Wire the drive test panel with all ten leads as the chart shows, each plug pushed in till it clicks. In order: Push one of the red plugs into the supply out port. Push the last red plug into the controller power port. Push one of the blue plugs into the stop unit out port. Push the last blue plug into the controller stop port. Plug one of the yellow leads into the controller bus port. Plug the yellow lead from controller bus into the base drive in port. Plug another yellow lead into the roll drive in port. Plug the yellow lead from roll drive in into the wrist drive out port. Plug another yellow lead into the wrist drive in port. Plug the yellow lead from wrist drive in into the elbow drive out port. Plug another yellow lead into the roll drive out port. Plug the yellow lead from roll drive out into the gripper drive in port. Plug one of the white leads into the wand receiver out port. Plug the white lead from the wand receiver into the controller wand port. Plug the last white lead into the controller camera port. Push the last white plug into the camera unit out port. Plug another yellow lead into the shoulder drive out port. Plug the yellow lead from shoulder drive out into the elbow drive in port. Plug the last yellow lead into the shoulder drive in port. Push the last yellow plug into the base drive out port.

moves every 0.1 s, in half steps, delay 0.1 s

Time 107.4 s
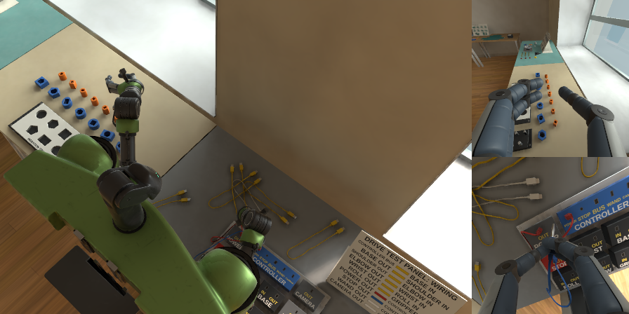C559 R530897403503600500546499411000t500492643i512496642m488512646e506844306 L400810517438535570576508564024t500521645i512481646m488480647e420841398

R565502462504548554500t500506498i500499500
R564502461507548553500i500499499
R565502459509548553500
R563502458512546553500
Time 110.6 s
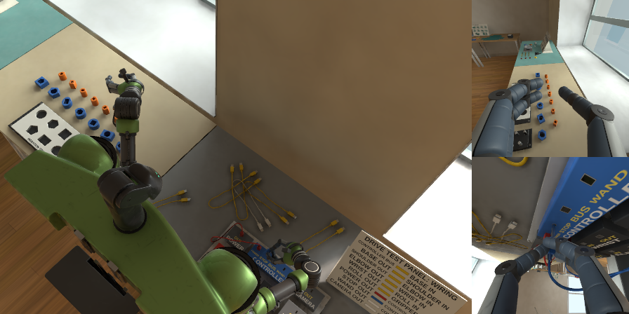C559 R555916388441575529475517405000t500490644i512498643m488512646e516843313 L400810517438535570576508564024t500521645i512481646m488480647e420841398

R493504499
R498504499
R501504498
R502504497
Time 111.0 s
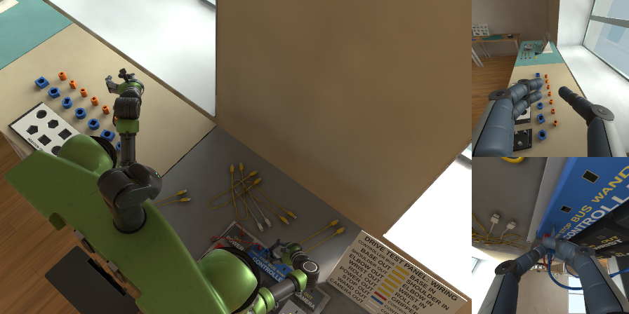C559 R554917389441575529475517405000t500490644i512498643m488512646e516843313 L400810517438535570576508564024t500521645i512481646m488480647e420841398

hold
hold
hold
R500502500
R500510500
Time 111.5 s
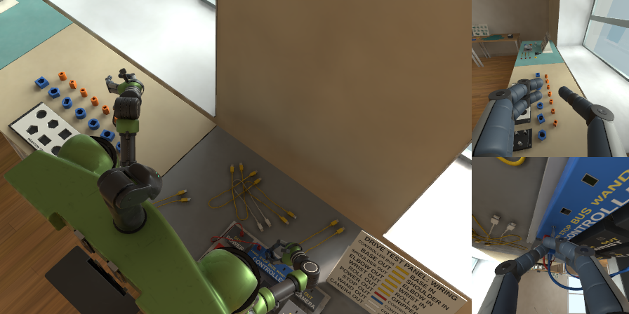C559 R554917389441575529475517405000t500490644i512498643m488512646e516843313 L400810517438535570576508564024t500521645i512481646m488480647e420841398

R498522499
R498532499
R497538498t500508497i500497499m500484493
R496532499t500512495i500495498m500483492
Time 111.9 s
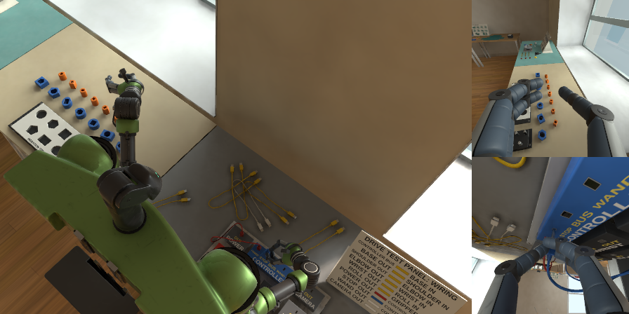C559 R555919389441575529475517405000t500489644i512497643m488511645e518843314 L400810517438535570576508564024t500521645i512481646m488480647e420841398

R498522499t500515494i500494497m500481491
R497516498t500517492i500492496m500479490
R498516499t500519490i500491494m500477488
R498518499t500521489i500489493m500476487
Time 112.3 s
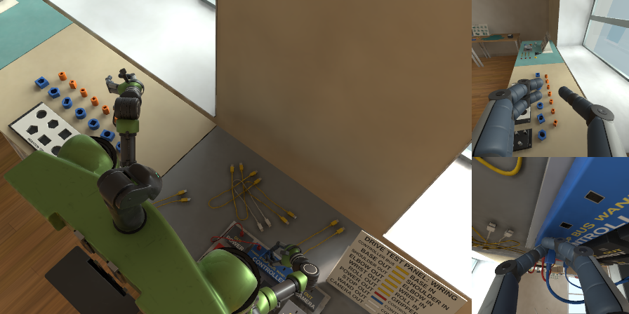C559 R554924389440575529475517405000t500490644i512496643m488510645e520842315 L400810517438535570576508564024t500521645i512481646m488480647e420841398

R497520498
hold
hold
hold
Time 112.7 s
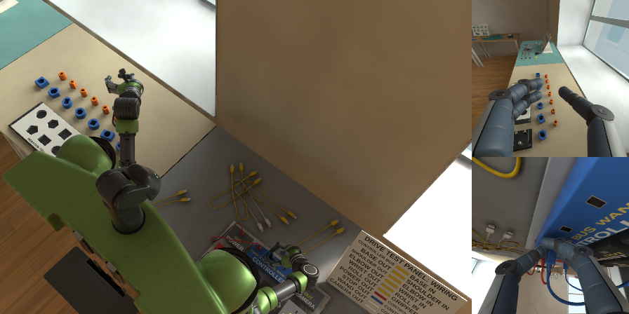C559 R554925389440575529475518405000t500491643i512495642m488511645e521842316 L400810517438535570576507564024t500521645i512481646m488480647e420841398

R498512499
hold
hold
hold
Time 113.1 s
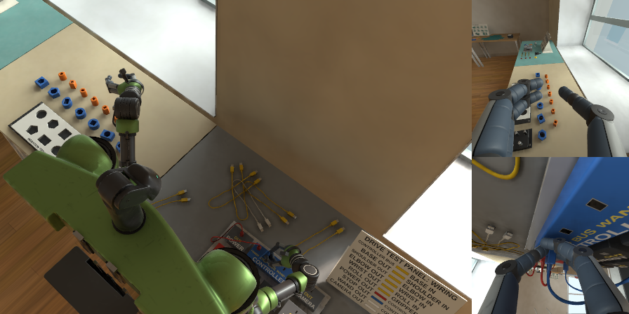C559 R554925389440575529475518405000t500491643i512494641m488511645e521842316 L400810517438535570576508564024t500521645i512481646m488480647e420841398

hold
hold
Rt500523487i500491495m500479491
R500512497502500504500
